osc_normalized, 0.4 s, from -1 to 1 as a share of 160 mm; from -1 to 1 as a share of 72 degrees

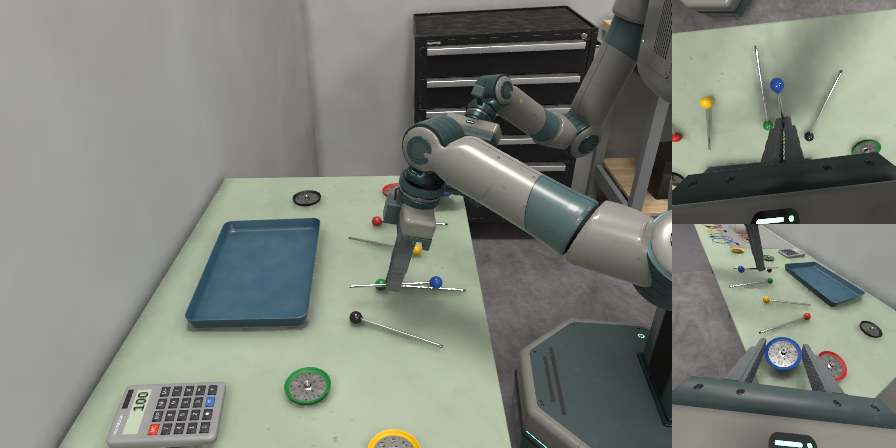R 521 70 53, 42 70 -57, 87 -49 4, 66. L 589 423 47, 24 -1 -97, -14 99 -4, 4. Camera 508 1147 609, 20 -83 -52, -98 -19 -7

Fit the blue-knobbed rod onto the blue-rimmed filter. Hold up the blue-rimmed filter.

[0.102, 0.307, 0.377, -0.131, -0.291, 0.308, 0.12, -0.159, -0.360, 0.251, -0.325, -0.106, 0.257, 1.00]
